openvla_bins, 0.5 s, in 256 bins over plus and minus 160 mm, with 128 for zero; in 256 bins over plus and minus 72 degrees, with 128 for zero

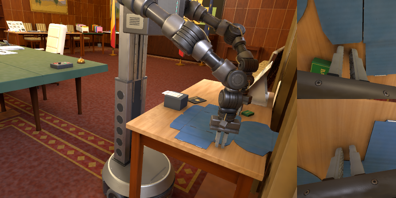R 305 194 858, -7 93 35, -97 -15 20, 13. L 531 83 1205, -7 94 35, -64 -31 70, 13. Base. Camera 469, 7 -94 -35

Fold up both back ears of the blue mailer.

131 126 134 126 131 125 30 123 129 122 126 127 125 31 128 128 128
